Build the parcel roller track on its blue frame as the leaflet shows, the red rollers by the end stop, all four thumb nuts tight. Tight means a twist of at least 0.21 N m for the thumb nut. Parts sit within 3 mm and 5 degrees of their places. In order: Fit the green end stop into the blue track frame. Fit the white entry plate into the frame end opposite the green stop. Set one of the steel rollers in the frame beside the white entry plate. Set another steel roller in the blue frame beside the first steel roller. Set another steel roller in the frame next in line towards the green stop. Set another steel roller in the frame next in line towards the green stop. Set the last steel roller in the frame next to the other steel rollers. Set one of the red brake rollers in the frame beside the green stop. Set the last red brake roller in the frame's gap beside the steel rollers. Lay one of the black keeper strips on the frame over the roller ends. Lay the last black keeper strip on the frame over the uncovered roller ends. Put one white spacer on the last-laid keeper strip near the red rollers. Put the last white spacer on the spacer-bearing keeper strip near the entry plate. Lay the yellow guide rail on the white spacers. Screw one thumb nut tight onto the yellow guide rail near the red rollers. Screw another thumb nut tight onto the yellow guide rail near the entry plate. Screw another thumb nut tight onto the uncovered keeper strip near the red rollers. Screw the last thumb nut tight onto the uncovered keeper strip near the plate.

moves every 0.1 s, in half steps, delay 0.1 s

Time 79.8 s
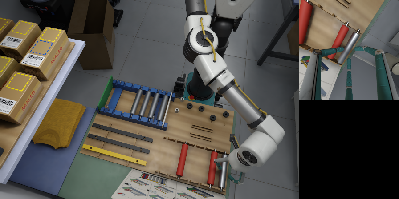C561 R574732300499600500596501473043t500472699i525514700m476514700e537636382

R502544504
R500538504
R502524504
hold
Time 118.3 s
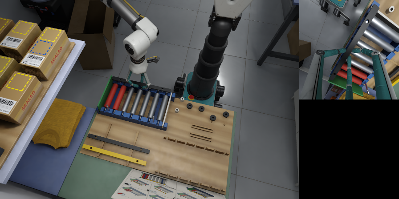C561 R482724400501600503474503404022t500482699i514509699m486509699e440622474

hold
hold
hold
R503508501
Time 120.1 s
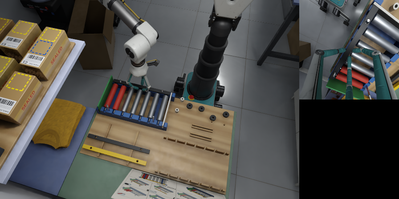C561 R482728400501600503473503404026t500479699i516511699m484511699e440623472

R499472487500484500500t500497500i505501500
R493484473501462502500
R486492456501440502500m498501500
R480496437500414500500
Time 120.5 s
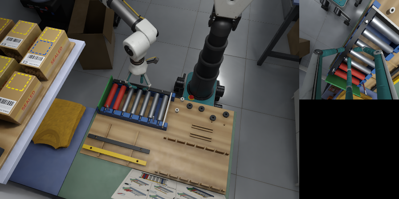C561 R482724398501600503481503402036t500475699i521512699m479513699e440622472

R474496422500396500500
R470496413498382501500e507500439
R469498409498376501500e508496436
R469498409498374501500
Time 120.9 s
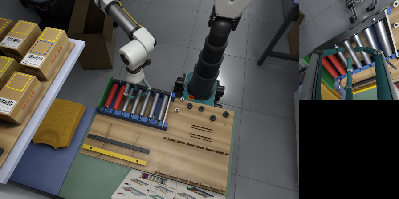C561 R477724386499600503535503406037t500475699i521512699m478513699e441623463

R469498409498374501500
R469498409497376499500
R468496407497376499500
R469498409500374500500e519496436
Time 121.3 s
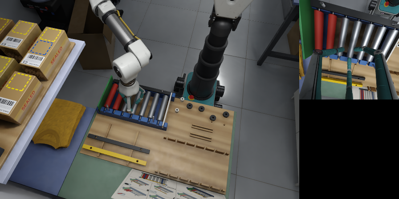C561 R472724370498600501588502453037t500475699i521512699m478513699e443622451

R469500409498374501500e522496433
R469506409500374500500e528500426
R468510407498374501500e531504424
R469518409500374500500
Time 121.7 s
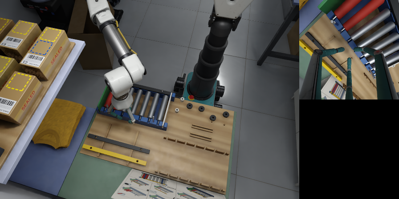C561 R466725355499600500597501523037t500475699i521512699m478513699e446622440

R470522411498376501500
R473526418498388501500
R475528430498404501500
R484530450498428501500
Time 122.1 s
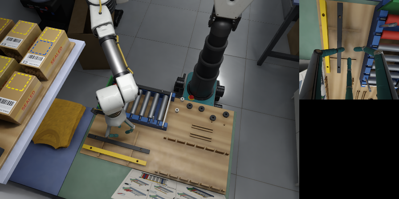C561 R461729339500600500559500581037t500475699i521512699m478513699e453624426

R489528468498450501500
R496520484
hold
hold
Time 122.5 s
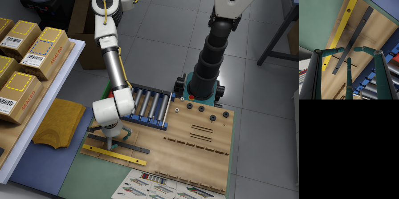C561 R458734332501600500528500596037t500475699i521512699m478513699e459628419

hold
hold
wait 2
R499500503
R497506503
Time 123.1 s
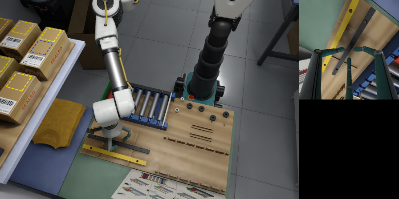C561 R458734332500600499527501596037t500475699i521512699m478513699e459629419

R498516505
R502522504
R502526504
R503524503e512512486
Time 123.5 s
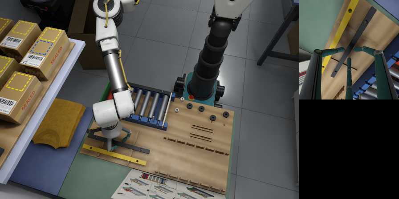C561 R457737332500600499527501596037t500475699i521512699m478513699e459630419

R503516501501500502500
hold
R503498501
hold
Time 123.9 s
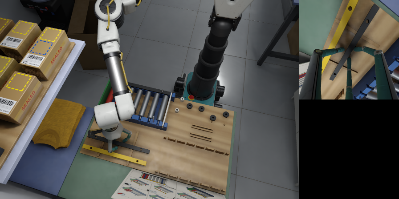C561 R457740332500600500527500596037t500475699i521512699m478513699e461631418

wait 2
Rt500502500i499499500m501499500
Rt500504500i497498500m506496500
Rt500504500m508495500
Rt500504500i497498500m503498500
